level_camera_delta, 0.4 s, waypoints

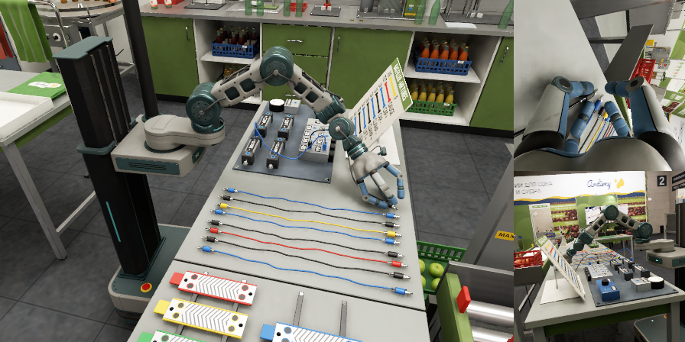R 400 702 823, 53 57 -63, -27 -58 -77, 34, tips 0 -26 157, 26 0 157, 0 27 157, -27 0 157. Base. Camera 1584, 0 59 81, 100 1 0

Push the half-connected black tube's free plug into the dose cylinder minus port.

R500514500500500500487t500504501i491500500m500491500r503500500 B500500500
